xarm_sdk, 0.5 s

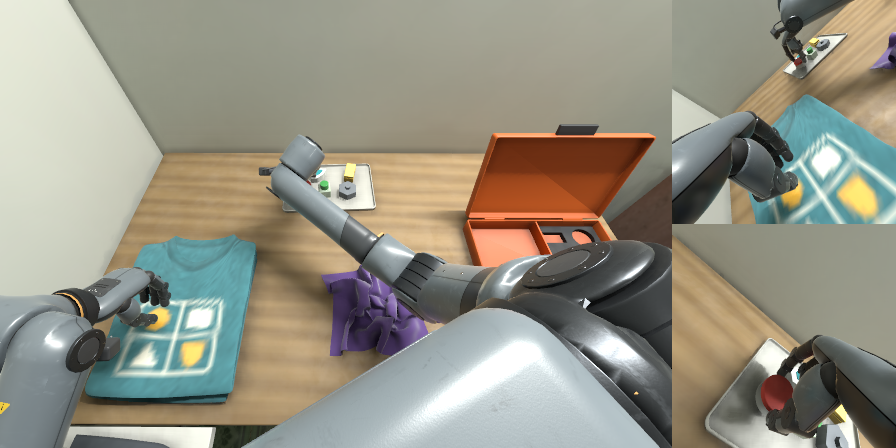R 665 -226 48, 2 0 -100, 91 -42 2, 28, tips 15 15 123, 26 74 125, 6 44 71, -13 40 63. L 438 165 127, -2 1 -100, -81 58 2, 14, tips 17 -31 124, 25 -62 125, 6 -62 125, -14 -63 121. Base. Camera 115 -35 654, 51 -28 -81, -47 -88 0
right.set_servo_cartesian([664.8, -225.7, 48.1, 179.0, -0.4, 65.5])
right.set_gripper_position(246)
right.move_thumb(15.2, 14.8, 123.5)
right.move_index(26.0, 74.4, 124.8)
right.move_middle(5.6, 43.8, 70.8)
right.move_ring(-13.2, 40.4, 62.9)
left.set_servo_cartesian([437.7, 164.7, 127.1, 178.7, -0.2, -125.5])
left.set_gripper_position(128)
left.move_thumb(17.1, -31.1, 123.8)
left.move_index(24.9, -62.1, 124.5)
left.move_middle(5.6, -62.1, 124.7)
left.move_ring(-14.0, -63.0, 121.2)
base.move(0.0, 0.0, 0.0)

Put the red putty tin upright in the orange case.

right.set_servo_cartesian([598.1, -277.1, 92.4, 178.4, -0.5, 58.8])
right.set_gripper_position(117)
right.move_thumb(17.6, 28.4, 121.6)
right.move_index(25.1, 61.7, 122.3)
right.move_middle(5.6, 43.8, 65.3)
right.move_ring(-13.2, 41.4, 57.4)
left.set_servo_cartesian([437.3, 164.7, 127.3, 178.8, -0.2, -125.5])
left.set_gripper_position(126)
left.move_thumb(17.2, -30.8, 123.9)
left.move_index(24.8, -62.2, 124.3)
left.move_middle(5.6, -61.4, 124.3)
left.move_ring(-14.4, -63.0, 121.2)
